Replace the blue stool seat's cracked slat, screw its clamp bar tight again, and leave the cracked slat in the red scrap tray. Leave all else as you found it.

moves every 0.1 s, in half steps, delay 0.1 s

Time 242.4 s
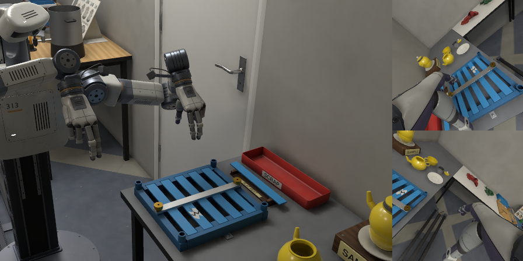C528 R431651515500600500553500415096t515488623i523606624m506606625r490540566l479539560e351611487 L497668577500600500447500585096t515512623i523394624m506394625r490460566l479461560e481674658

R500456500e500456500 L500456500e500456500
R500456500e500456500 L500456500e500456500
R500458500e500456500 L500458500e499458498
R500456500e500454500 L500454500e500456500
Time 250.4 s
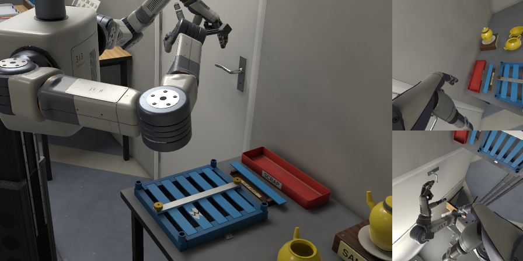C528 R490580569485452586490588547096t515488623i523606624m506606625r490540566l479539560e488598437 L510611619500600500401500516096t515512623i523394624m506394625r490460566l479461560e437618660

R566454476566526625500
R590482463563530627500
R603520452557532630500
R611562442552534632500e454630508
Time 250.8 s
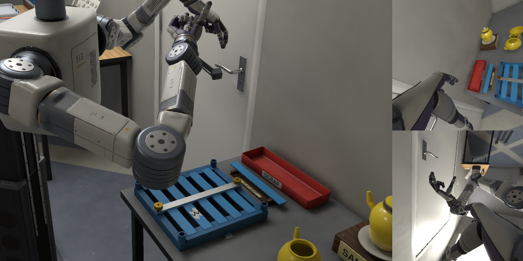C528 R507575562550434556451532581096t515488623i523606624m506606625r490540566l479539560e483620437 L510611619500600500401500516096t515512623i523394624m506394625r490460566l479461560e437618660

R606602439543534631500e445626510
R591644441535536631500e438620513
R567676443526534630500e431612514
R536694446518532624500e424604512
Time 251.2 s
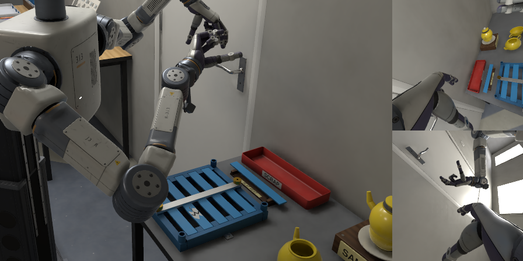C528 R527601549596489527471471591096t515488623i523606624m506606625r490540566l479539560e472642439 L510611619500600500401500516096t515512623i523394624m506394625r490460566l479461560e437618660

R503702448513530617500e420594510
R470704452506528613500e418586512
R441696458501522607500e415576511
R424676463498518596500e417566513
